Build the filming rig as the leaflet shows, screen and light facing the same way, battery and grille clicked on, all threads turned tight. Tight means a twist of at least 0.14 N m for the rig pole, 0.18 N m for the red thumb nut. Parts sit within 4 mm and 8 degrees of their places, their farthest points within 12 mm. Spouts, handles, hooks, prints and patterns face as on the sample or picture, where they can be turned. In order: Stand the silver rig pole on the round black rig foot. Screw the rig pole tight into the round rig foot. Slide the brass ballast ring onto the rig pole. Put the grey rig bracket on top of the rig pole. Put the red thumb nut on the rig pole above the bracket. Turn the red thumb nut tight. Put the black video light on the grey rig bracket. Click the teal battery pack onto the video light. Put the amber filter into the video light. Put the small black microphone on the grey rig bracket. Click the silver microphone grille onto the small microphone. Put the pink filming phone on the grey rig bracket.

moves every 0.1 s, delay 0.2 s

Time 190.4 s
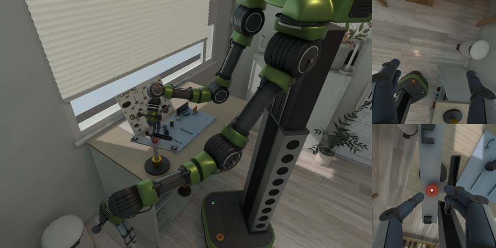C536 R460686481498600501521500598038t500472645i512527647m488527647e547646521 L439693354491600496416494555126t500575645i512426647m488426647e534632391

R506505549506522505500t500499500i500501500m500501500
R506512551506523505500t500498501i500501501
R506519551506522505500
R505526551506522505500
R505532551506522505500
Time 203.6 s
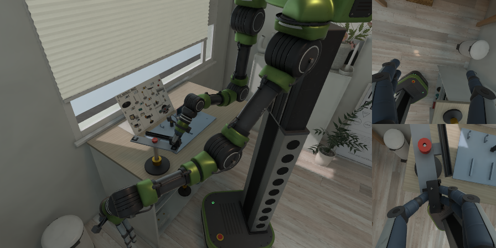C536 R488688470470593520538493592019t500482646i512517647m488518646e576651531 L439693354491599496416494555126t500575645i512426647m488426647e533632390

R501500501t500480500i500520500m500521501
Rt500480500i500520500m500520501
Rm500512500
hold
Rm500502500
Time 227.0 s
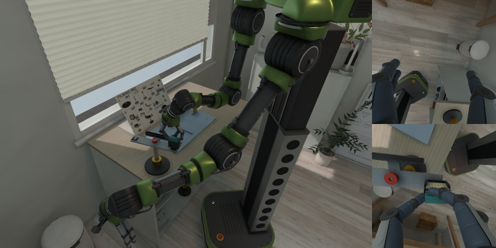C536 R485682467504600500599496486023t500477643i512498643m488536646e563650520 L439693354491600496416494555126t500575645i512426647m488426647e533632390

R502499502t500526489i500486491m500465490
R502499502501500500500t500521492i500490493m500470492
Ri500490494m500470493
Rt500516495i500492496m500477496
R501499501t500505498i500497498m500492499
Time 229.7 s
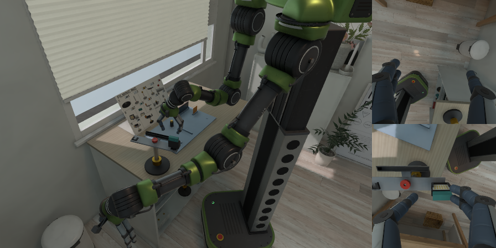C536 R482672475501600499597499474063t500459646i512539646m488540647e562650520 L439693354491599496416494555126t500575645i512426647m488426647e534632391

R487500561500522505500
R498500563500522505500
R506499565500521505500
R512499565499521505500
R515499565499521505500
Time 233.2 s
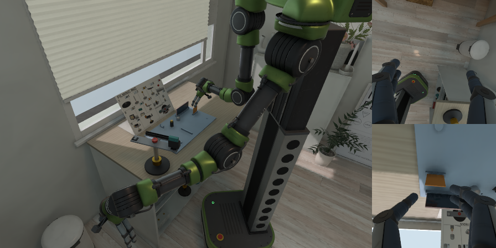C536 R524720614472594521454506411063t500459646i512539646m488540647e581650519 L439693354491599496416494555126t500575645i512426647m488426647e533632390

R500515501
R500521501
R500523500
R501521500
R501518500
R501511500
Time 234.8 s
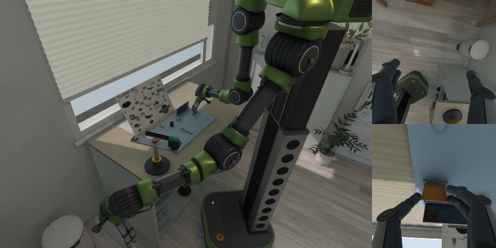C536 R524731614473594521454506411049t500467646i512531646m488533647e579650522 L439693354491599496416494555126t500575645i512426647m488426647e533632390

Ri500495500
Rt500499500i500495500
Ri500495500
Ri500495500
Ri500495500
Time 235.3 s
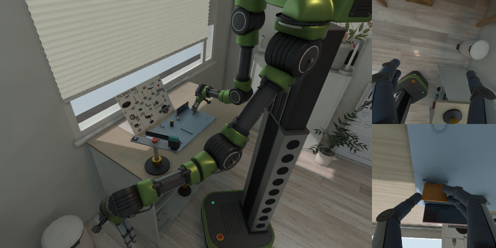C536 R524731614473594521454506411045t500467645i512524646m488533647e579650522 L439693354491599496416494555126t500575645i512426647m488426647e533632390

Ri500495500
Ri500495500
Ri500495500
Ri500495500
Ri500495500
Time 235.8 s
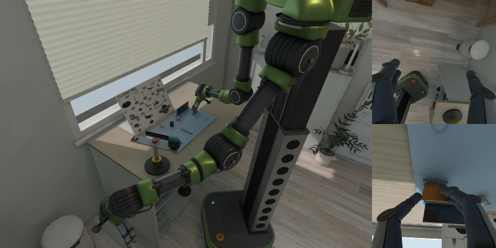C536 R524731614473594521454506411042t500466646i512517647m488533647e579650522 L439693354491599496416494555126t500575645i512426647m488426647e533632390

Ri500495500
Ri500495500
Ri500495500
Ri500495500
Ri500495500
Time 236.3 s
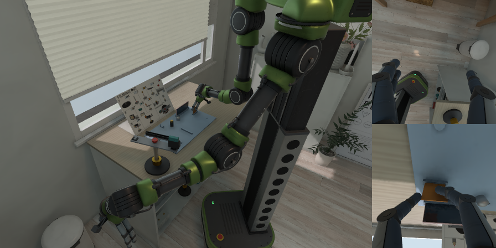C536 R524731614473594521454506411038t500466646i512510647m488533647e579650522 L439693354491599496416494555126t500575645i512426647m488426647e533632390

Rt500504499i500498499m500496499
Rt500509498i500497497m500493498
Rt500512497i500495497m500490498
hold
Ri500496499m500488498
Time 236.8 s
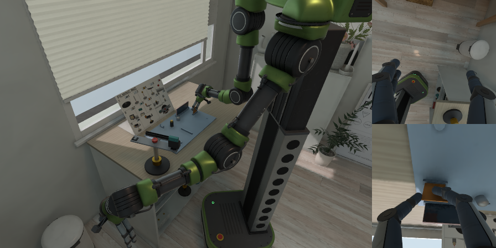C536 R524731614473594521454506411032t500470645i512503644m488533647e579650522 L439693354491599496416494555126t500575645i512426647m488426647e533632390

Rm500487498
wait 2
R501492501
R501483501
R500473500
R499467499500499500500
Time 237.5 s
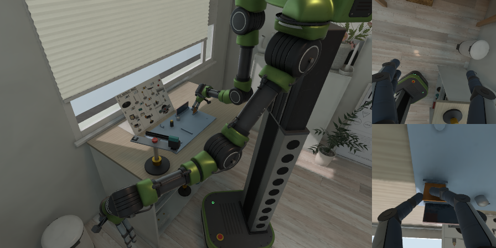C536 R524730614473594521454506411029t500471644i512500643m488534647e580650521 L439693354491599496416494555126t500575645i512426647m488426647e533632390

R494463495500497500500
R488460492500494500500
R480455489499492500500
R475450486499490500500
R472446484498488500500
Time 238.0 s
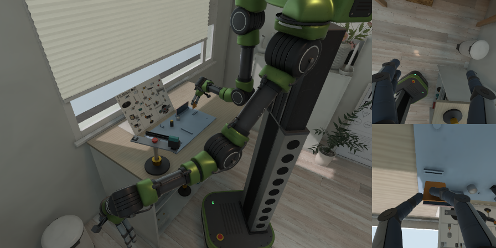C536 R522716613472594520457506410029t500471644i512500643m488534647e582650519 L439693354491599496416494555126t500575645i512426647m488426647e533632390

R471444482498487500500
R470444480498487500500
R470446476498486500500
R470450470498484501500
R472455464498483501500
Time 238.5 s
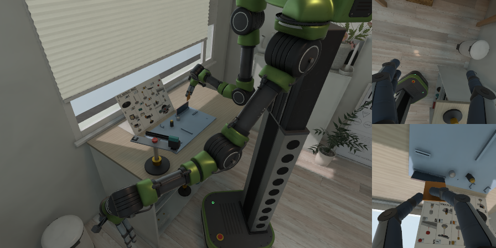C536 R509693605470594513473505404029t500471644i512499643m488534647e583650521 L439693354491599496416494555126t500575645i512426647m488426647e533632390

R473461456498481501500
R474468450497480500500
R477476445497478500500
R479484441497478500500
R482491438497478500500
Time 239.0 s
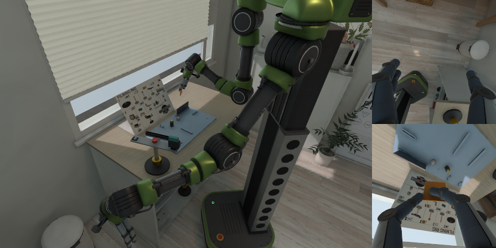C536 R496674588468595503499503400029t500471644i512499643m488534647e582650524 L439693354491599496416494555126t500575645i512426647m488426647e533632390

R484496437497478501500
R485499437497478501500
R485500436497478500500
R485501436497478500500t500508499m500486497
R485501436496478500500
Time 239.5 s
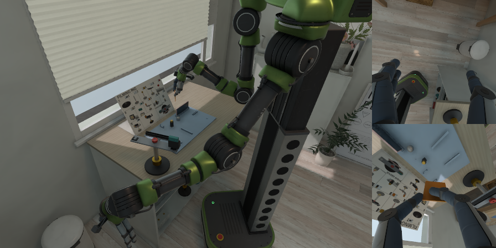C536 R486669558470594488535499406029t500471644i512499643m488534647e586650526 L439693354491599496416494555126t500575645i512426647m488426647e533632390

R485501436496478500500
R485501436496478500500
R486500435497478501500
R488500435497478501500
R493501435497477500500
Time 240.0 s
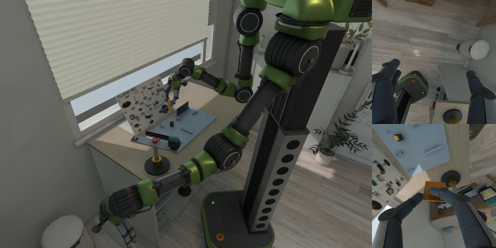C536 R478669529477594475564495424029t500471645i512499643m488534647e582650529 L439693354491599496416494555126t500575645i512426647m488426647e533632390

R498500436496477500500
R505501438496477500500
R510500440496477500500
R517501443497477500500
R521500447497478500500
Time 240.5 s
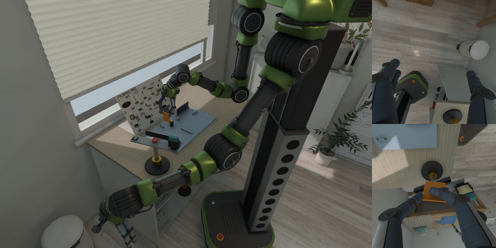C536 R476669503486593466585493447029t500471645i512499643m488534647e576651530 L439693354491599496416494555126t500575645i512426647m488426647e533632390

R523500455497481500500
R522500463497484500500
R518500473498489500500
R513500482498492500500
R508500491
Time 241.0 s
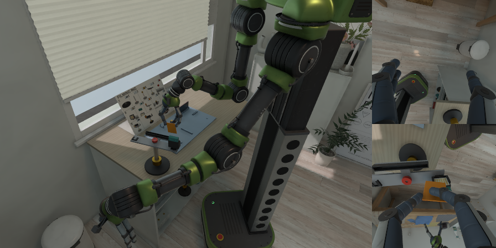C536 R484669480498592460597492477029t500471645i512499643m488534647e575651530 L439693354491599496416494555126t500575645i512426647m488426647e534632390

R504500497499498500500
hold
hold
R500502500499499500500
R499506499499497499500
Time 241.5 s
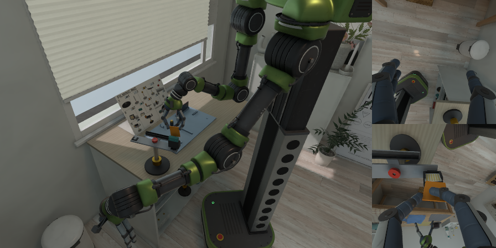C536 R487669474501591459598492484029t500471645i512499643m488534647e576651530 L439693354491599496416494555126t500575645i512426647m488426647e533632390

R499508498
R499508498500497499500
R499505497
R499504497
R500504498
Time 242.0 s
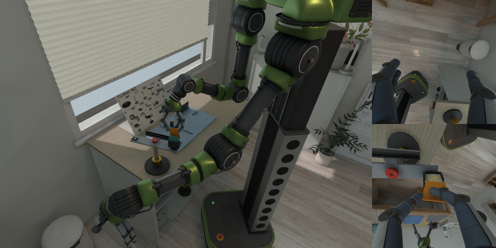C536 R486672473503591458599491487029t500471645i512499643m488534647e575651530 L439693354491599496416494555126t500575645i512426647m488426647e533632390

R501505500
R500504501
R499503501
R498502502
R499501502500500501500
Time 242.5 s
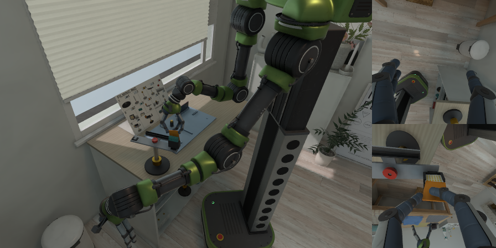C536 R486674472504591458599490488029t500471645i512499643m488534647e575651530 L439693354491599496416494555126t500575645i512426647m488426647e534632390

R501500501501500503500
R503500500502500505500
R504501499503500507500
R505501500503500507500
R505502500503500508500
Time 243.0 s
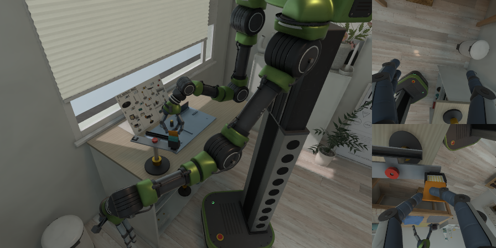C536 R485675472500591460599494488029t500471645i512499643m488534647e576651530 L439693354491600496416494555126t500575645i512426647m488426647e533632390

R505501500503500507500
R505502499503500507500
R504501499503500505500
R503502499503500502500
R502502500503500499500
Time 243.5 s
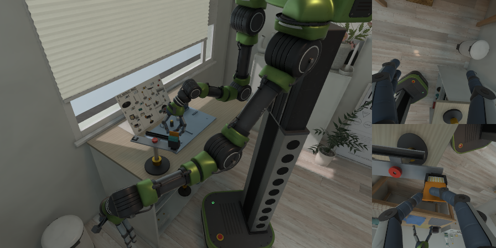C536 R487676472490593465599506488029t500471645i512499643m488534647e580650533 L439693354491599496416494555126t500575645i512426647m488426647e533632390

hold
hold
hold
R501500501
R501502501
R501504501
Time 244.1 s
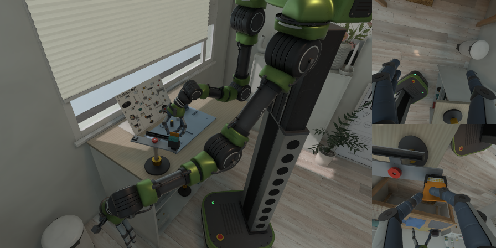C536 R487677471491594467599506488029t500471645i512499643m488534647e580650533 L439693354491600496416494555126t500575645i512426647m488426647e533632390

R501505501
R501506501
R501506501
R501506501
R501506501
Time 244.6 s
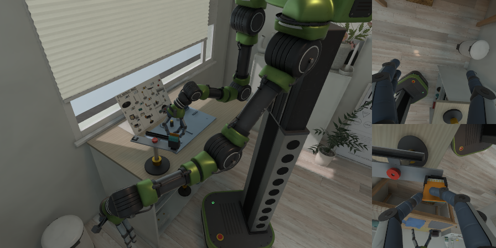C536 R487678471491594467599506488029t500471645i512499643m488534647e580650533 L439693354491599496416494555126t500575645i512426647m488426647e533632390

R501506501
R501506501
R501505501
R501505501
R501505501
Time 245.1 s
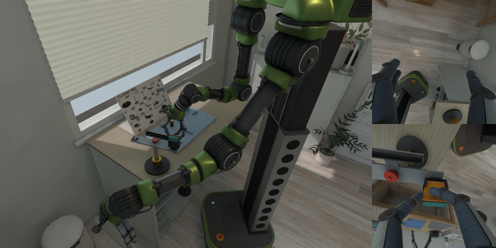C536 R487681471491594467599506488029t500471645i512499643m488534647e580650534 L439693354491599496416494555126t500575645i512426647m488426647e533632390

R501504501
hold
R501499501
hold
hold
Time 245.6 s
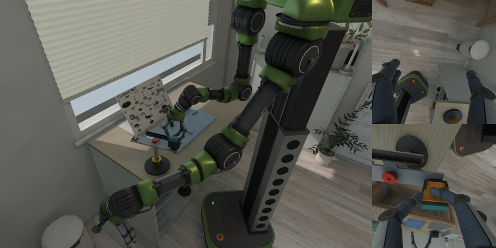C536 R487683471491594467599506488029t500471645i512499643m488533647e581650534 L439693354491599496416494555126t500575645i512426647m488426647e533632390

R501500501
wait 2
Rt500506499m500490498
Rt500502500m500497500
Rt500499500i500501500m500501500
Rt500498500i500503500m500502500
Rt500497500i500504500m500503500
Rt500496500i500506501m500504500
Rt500487500i500525503m500512500
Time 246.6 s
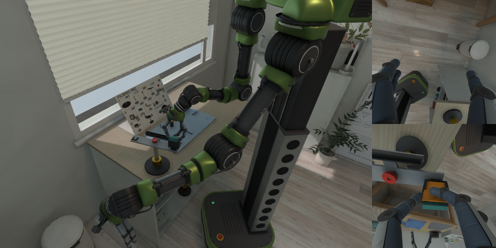C536 R487683471491594467599506488033t500468645i512501643m488536647e581650534 L439693354491600496416494555126t500575645i512426647m488426647e533632390

Rt500490500i500531503m500509500
Rt500495500i500530502m500504500
Rt500501500m500498499
Rm500495500
Rt500501500i500504500m500495500
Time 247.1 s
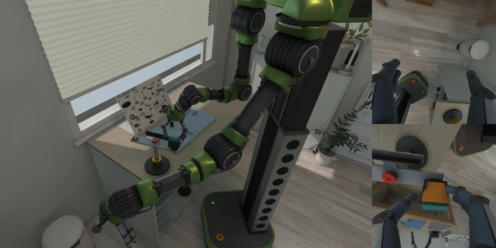C536 R487683471491594467599506488064t500458645i512533647m488545647e581650534 L439693354491599496416494555126t500575645i512426647m488426647e533632390

hold
hold
R501491501
R501483502
R501476505500502500500
